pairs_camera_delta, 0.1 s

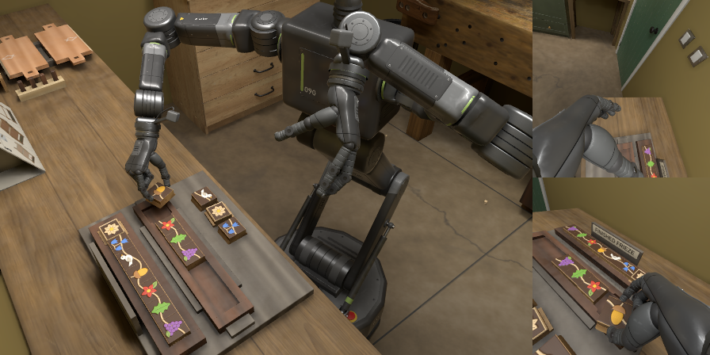R -282 32 1195, 33 81 48, -56 58 -59, 29, tips 15 17 124, 15 77 125, 6 45 63, -10 43 56, -22 42 51. L 60 -25 756, -74 62 24, -58 -78 23, 96, tips 15 12 123, 21 -106 124, 4 -106 125, -13 -107 122, -28 -104 102. Base. Camera 942, -2 -72 -69

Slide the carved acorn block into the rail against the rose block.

R: position x=-9 y=+14 z=-9 rotation rx=-0.2 ry=+10.5 rz=+10.0 grip=-15 thumb thumb_x=+1 thumb_y=+18 thumb_z=-4 index index_x=+3 index_y=-18 index_z=-4 middle middle_x=+0 middle_y=+0 middle_z=+0 ring ring_x=+0 ring_y=+1 ring_z=+0 little little_x=+0 little_y=+0 little_z=+0 | L: position x=+0 y=+0 z=+0 | base forward=+0 left=+0 turn_left=+0.0
